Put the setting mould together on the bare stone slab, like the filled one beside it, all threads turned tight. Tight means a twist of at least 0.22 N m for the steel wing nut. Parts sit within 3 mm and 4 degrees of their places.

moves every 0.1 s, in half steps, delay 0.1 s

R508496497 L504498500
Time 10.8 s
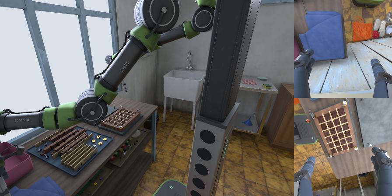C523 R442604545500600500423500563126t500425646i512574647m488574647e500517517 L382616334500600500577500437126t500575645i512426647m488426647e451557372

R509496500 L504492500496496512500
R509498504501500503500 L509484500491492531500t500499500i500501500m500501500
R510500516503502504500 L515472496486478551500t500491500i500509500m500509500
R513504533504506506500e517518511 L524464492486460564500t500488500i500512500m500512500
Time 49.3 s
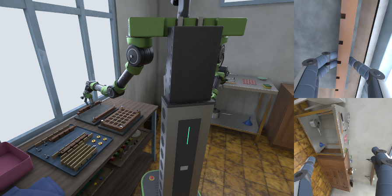C523 R680602591560528575517404522126t500425646i512574647m488574647e607621499 L360660576501600499411501546019t500518645i512482646m488482646e441597513

L501528498
L501530498
L501522498
L501516498t500492497i500508497m500508497
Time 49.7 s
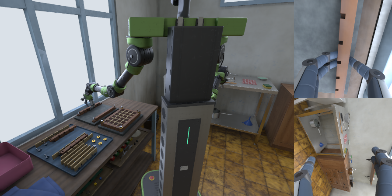C523 R680602591560528575517404522126t500425646i512574647m488574647e607621499 L359665576501600499411501546019t500518645i512482646m488482646e440596513

Lt500497499i500503499m500503499
Lt500501500i500499500m500499500
Lt500502500i500498500m500498500
Lt500503500i500497500m500497500
Lt500503500i500497500m500497500
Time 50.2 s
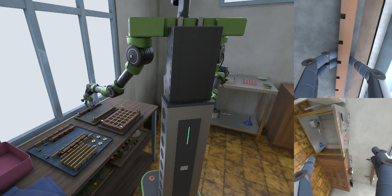C523 R681602591560528575517404522126t500425646i512574647m488574647e607621499 L359667576501600499411501546023t500520645i512480646m488480646e440596513

hold
Lt500502500m500498500
Lt500502500i500499500
Li500499500m500499500
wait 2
L502486496499498502500
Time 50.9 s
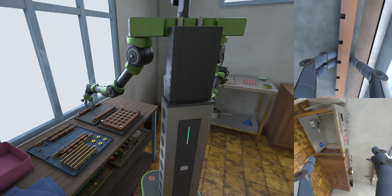C523 R681602591560528575517404522126t500425646i512574647m488574647e607621499 L359666576501600499411501546030t500524645i512477646m488477646e440596513

L503472495499494502500t500501500i500499500m500499500
L501450489500480500500
L497436479500460500500
L493440463500430500500
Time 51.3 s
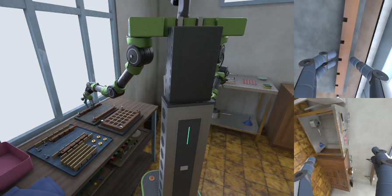C523 R681602591560528575517404522126t500425646i512574647m488574647e607621499 L359660575501600499407501538032t500525645i512476646m488476646e441597513

L492458449500404500500
L488478438500382500500
L484488432501366503500
L482494429503358504500
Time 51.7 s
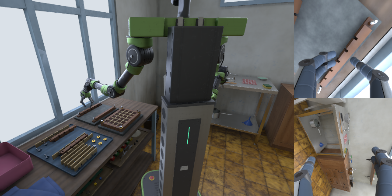C523 R681602591560528575517404522126t500425646i512574647m488574647e607621499 L358655566502600501403502478032t500525645i512476646m488476646e440596513

L483496427504358506500
L485496435509378509500
L492496445514400512500
L493498454518418513500
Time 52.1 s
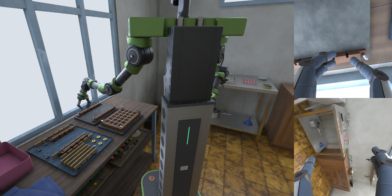C523 R680602591560528575517404522126t500425646i512574647m488574647e607621499 L355655555495600505442501418032t500525645i512476646m488476646e436593514

L494498457520426514500
L495498460521428512500
L495500460523428511500
L494498462524430510500
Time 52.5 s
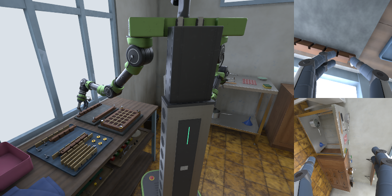C523 R681602591560528575517404522126t500425646i512574647m488574647e607621499 L354655549484598513481510402032t500525645i512476646m488476646e437596509

L495500460528426511500
L493498450537408511500
L492500438547388512500
L489498428555374507500
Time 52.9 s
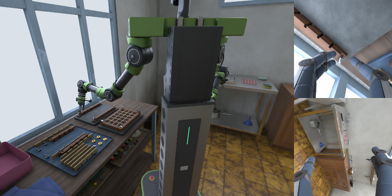C523 R680602591560528575517404522126t500425646i512574647m488574647e607621499 L352655542469593520529529409032t500525645i512476646m488476646e439601502

L489498423555370501500
L486498424555368492500
L486498424555370487500
L485498426553368479500
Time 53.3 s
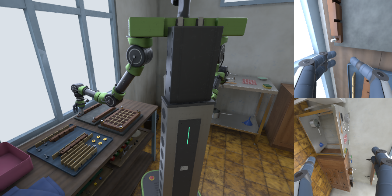C523 R681602591560528575517404522126t500425646i512574647m488574647e607621499 L349655530454587519579550465032t500525645i512476646m488476646e440605492

L485498426549368473500
L484496428544368464500
L484496428540370459500
L486496437533386460500
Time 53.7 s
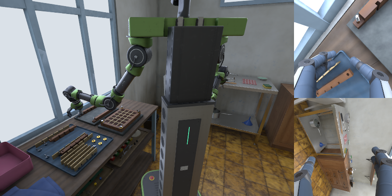C523 R681602591560528575517404522126t500425646i512574647m488574647e607621499 L347655517459591509584534543032t500525645i512476646m488476646e438606484

L491498451524406465500
L493498459519422471500
L493498463515428474500
L492496462512430475500
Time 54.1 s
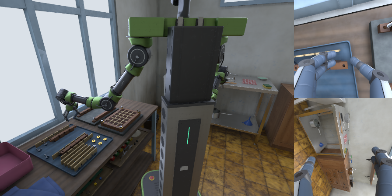C523 R680602591560528575517404522126t500425646i512574647m488574647e607621499 L345655510474596503556512582032t500525645i512476646m488476646e435604480

L492496462511430474500
L492498462508428475500
L491498460508424475500
L489498450506404474500
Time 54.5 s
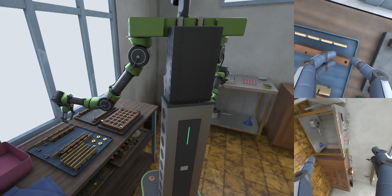C523 R680602591560528575517404522126t500425646i512574647m488574647e607621499 L344655503488599500518502598032t500525645i512476646m488476646e433603477

L485500439505384476500
L486508433504368482500
L487518431504364491500
L488528438503376499500
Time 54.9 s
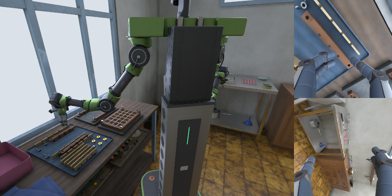C523 R680602591560528575517404522126t500425646i512574647m488574647e607621499 L341656493500600499451501587032t500525645i512476646m488476646e436605474

L491534446501394503500
L494532462501424503500
L497524474501452503500
L500514487499474502500
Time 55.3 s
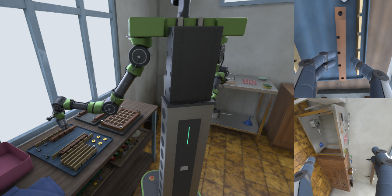C523 R680602591560528575517404522126t500425646i512574647m488574647e607621499 L340662486500600501415500552032t500525645i512476646m488476646e441609473

hold
hold
hold
L501498498
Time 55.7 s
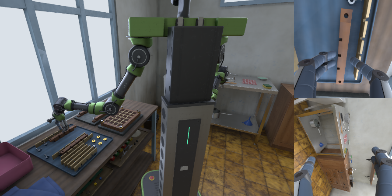C523 R680602591560528575517404522126t500425646i512574647m488574647e607621499 L340663485500600500412500548032t500525645i512476646m488476646e442609473

hold
L501502498
L502508496
L504516497
L504522497
L501526498
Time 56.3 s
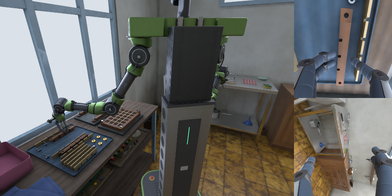C523 R680602591560528575517404522126t500425646i512574647m488574647e607621499 L340665485500600500412500548032t500525645i512476646m488476646e442609473

L501528498
L501524498
L501518498
hold
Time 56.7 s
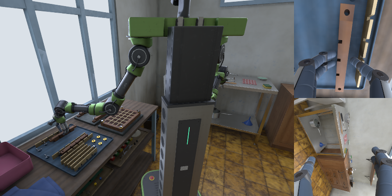C523 R680602591560528575517404522126t500425646i512574647m488574647e607621499 L340669485500600500412500548032t500525645i512476646m488476646e442609473

hold
L503500499
Lt500496500i500504500m500504500
Li500505500m500505500
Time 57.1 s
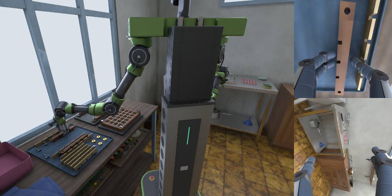C523 R680602591560528575517404522126t500425646i512574647m488574647e607621499 L340670485500600500412500548031t500525645i512477646m488476646e442609473

Lt500496500
Lt500496500i500505500m500505500
Lt500496500i500505500m500505500
Lt500496500i500505500m500505500
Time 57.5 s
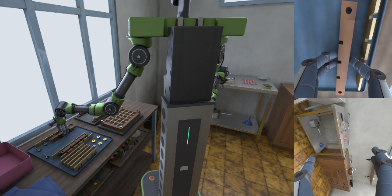C523 R680602591560528575517404522126t500425646i512574647m488574647e607621499 L340670485500600500412500548021t500520646i512482647m488482647e442609473

L501498498t500498499i500502499m500501499
Lt500493497i500505498m500505498
Lt500488495i500508496m500508496
Lt500487495i500509497m500509497
Li500510497m500510497
L501492498
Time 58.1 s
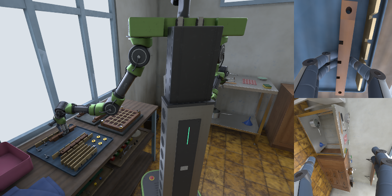C523 R680602591560528575517404522126t500425646i512574647m488574647e607621499 L340670485500600500412500548019t500519644i512482646m488482646e442609473

L501488498
L501484498
L503482499
hold
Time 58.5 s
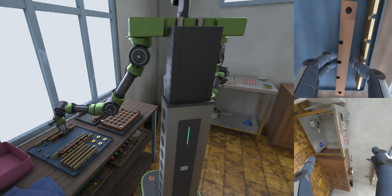C523 R680602591560528575517404522126t500425646i512574647m488574647e607621499 L340669485500600500412500548019t500519644i512483647m488483646e442609473

hold
hold
L501496498
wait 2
L506486505500504500500
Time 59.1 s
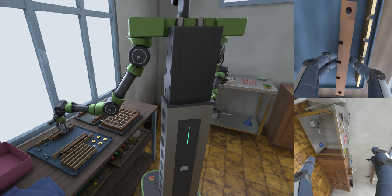C523 R680602591560528575517404522126t500425646i512574647m488574647e607621499 L340668485500600500412500548019t500519644i512483647m488483646e442609473

L514470518500510500500
L528442547500520500500
L543420577500532500500
L561418612500546500500
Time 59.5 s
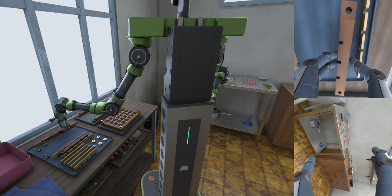C523 R680602591560528575517404522126t500425646i512574647m488574647e607621499 L343660492499600499417500556019t500519644i512483647m488483646e444610475

L574430635500556500500
L583454652499562497500
L587476659499566497500
L587490663499568497500
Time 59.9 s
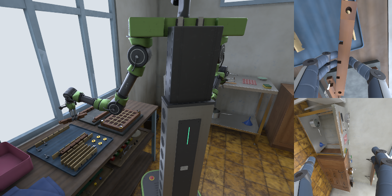C523 R681602591560528575517404522126t500425646i512574647m488574647e607621499 L356652516500600499440501580019t500519644i512483647m488483646e449612482

L587496663501568498500
L589498664501568498500
L589498664500568500500
L589498664500568500500
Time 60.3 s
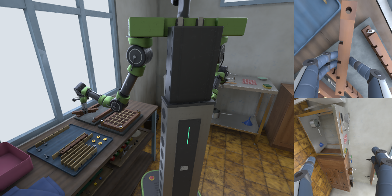C523 R680602591560528575517404522126t500425646i512574647m488574647e607621499 L370651543499600498476502597019t500519644i512483647m488483646e451611490

L589498664500568500500
L587498663501566498500
L588498661501566498500
L582498654500562500500
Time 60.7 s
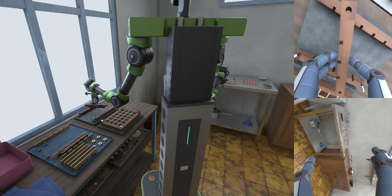C523 R681602591560528575517404522126t500425646i512574647m488574647e607621499 L384652571499600497514503599019t500519644i512483647m488483646e450607502

L578498641500558500500t500489496i500510496
L562502613500548500500
L548508584503536499500
L529518550503522499500
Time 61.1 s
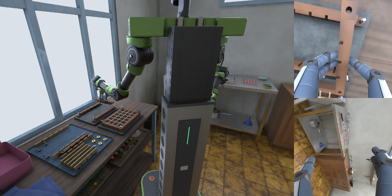C523 R681602591560528575517404522126t500425646i512574647m488574647e607621499 L395652592498600497543503590019t500519644i512483646m488483646e448600515

L514524522
L505524507
L502520501
hold
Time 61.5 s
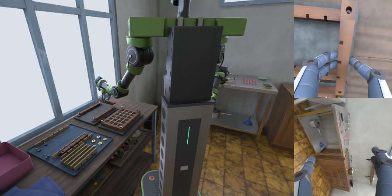C523 R681602591560528575517404522126t500425646i512574647m488574647e607621499 L396657595498600498547503588019t500519644i512483646m488483646e448599517

L501504498
hold
hold
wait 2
L500500500498498499500
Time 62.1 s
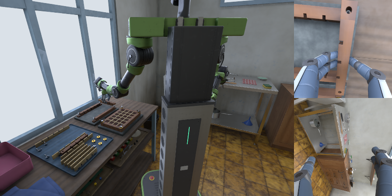C523 R681602591560528575517404522126t500425646i512574647m488574647e607621499 L396657595498600498547502588019t500519644i512483646m488483646e448599517

L500502500
L500504500
L501506498
L501506498
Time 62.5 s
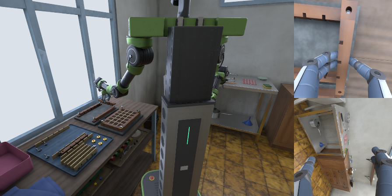C523 R681602591560528575517404522126t500425646i512574647m488574647e607621499 L396658595499600497546503589019t500519644i512483646m488483646e447598517

L501504498
hold
hold
hold
L501508498
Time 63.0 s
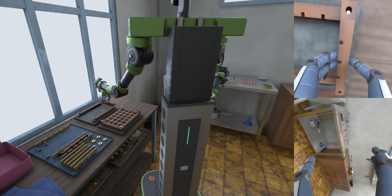C523 R681602591560528575517404522126t500425646i512574647m488574647e607621499 L396659595499600497546503589019t500519644i512483646m488483646e447598517

L501516498
L501518498
L501514498t500490497m500510496
L501510498
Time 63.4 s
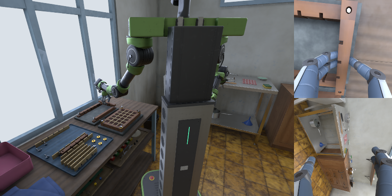C523 R681602591560528575517404522126t500425646i512574647m488574647e607621499 L396662595499600497546503589019t500519644i512483646m488483646e447598517

L501508498
hold
hold
hold
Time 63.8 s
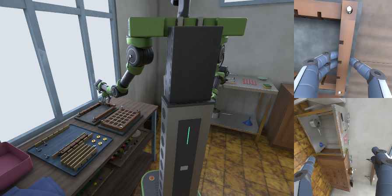C523 R681602591560528575517404522126t500425646i512574647m488574647e607621499 L396663595499600497546503589019t500519645i512483646m488483646e447598517

L502506496502500501500
L500514496
L500516496
L499512497502500501500t500492498i500507498m500507498
L501506498t500497499i500502499m500502499
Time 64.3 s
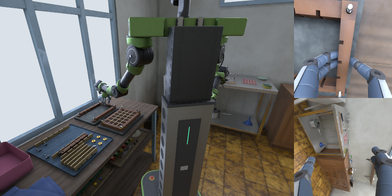C523 R681602591560528575517404522126t500425646i512574647m488574647e607621499 L396666595498600498546502589019t500519645i512483646m488483646e447598517

Lt500501500i500499500m500499500
Lt500502500i500498500m500498500
Lt500503500i500497500m500497500
Lt500503500i500497500m500497500
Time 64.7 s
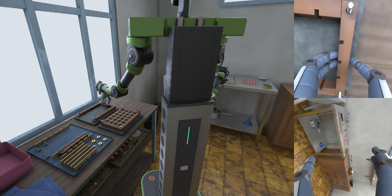C523 R681602591560528575517404522126t500425646i512574647m488574647e607621499 L396666595498600499546502589023t500521645i512481646m488481646e447598517

hold
Li500497500m500497500
hold
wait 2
L501486498t500501500i500499500
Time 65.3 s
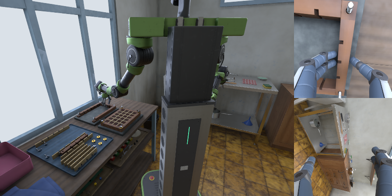C523 R681602591560528575517404522126t500425646i512574647m488574647e607621499 L396666595498600499546502589030t500524645i512477646m488477646e447598517

L501472498t500496500i500504500m500504500
L502448496
L500432491500498500500m500504500
L495434473500492500500t500496500i500504500m500504500
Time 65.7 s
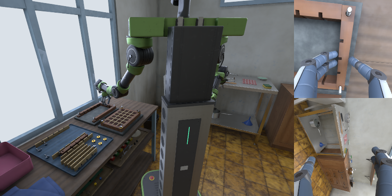C523 R681602591560528575517404522126t500425646i512574647m488574647e607621499 L396660595498600499546502589023t500521645i512480646m488480646e448599516

L489450450500486500500t500496500i500504500m500504500
L479472412501476498500t500498500i500501500m500501500
L470486380501468498500t500494498i500504499m500504499
L463496348501460498500t500499500i500501500m500501500
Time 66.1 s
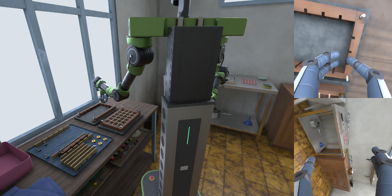C523 R681602591560528575518404522126t500425646i512574647m488574647e607621499 L393653583499600499535501594017t500517645i512483646m488483646e450605508

L459498330500454500500t500495498i500504499m500504499
L457498321500450500500t500500501i500501500m500500501
L456498318500450500500t500495499i500504499m500504499
L456498318500450500500t500500501i500501500m500501500
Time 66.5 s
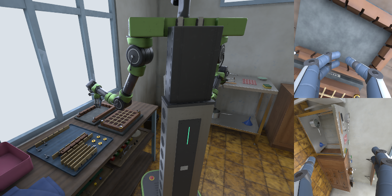C523 R681602591560528575517404522126t500425646i512574647m488574647e607621499 L386653554499600500508500600011t500514644i512486646m488486646e457614492

L456500318498450499500t500502501i500499501m500499500
L456500318498450499500m500498501
L455500315498450499500
L455498315500450500500
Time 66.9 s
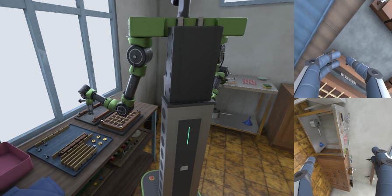C523 R681602591560528575517404522126t500425646i512574647m488574647e607621499 L378653524500600500480500598013t500515645i512485647m488485646e462617480

L455498315500450500500
L456498318499448502500
L456500318497448501500
L454500317497450501500
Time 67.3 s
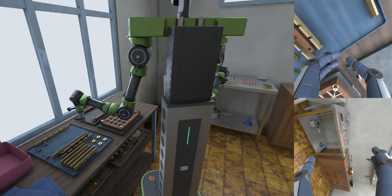C523 R681602591560528575517404522126t500425646i512574647m488574647e607621499 L371653494500600500452500588013t500516645i512485647m488485647e463618473

L454498317498450499500
L454498317500450500500
L455502315500450500500
L454514317499450502500
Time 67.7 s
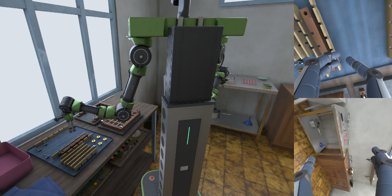C523 R681602591560528575517404522126t500425646i512574647m488574647e607621499 L364653463500600500429500570013t500516645i512485647m488485647e459617466

L456526322499452502500
L461538343499456502500
L468544366497464501500
L478538404497474501500
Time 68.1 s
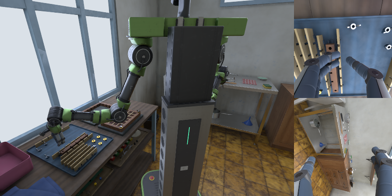C523 R681602591560528575517404522126t500425646i512574647m488574647e607621499 L357659436500600501413500550013t500516645i512485647m488485647e452613457

L485528439497484501500
L493516470
L497506487499496502500
hold
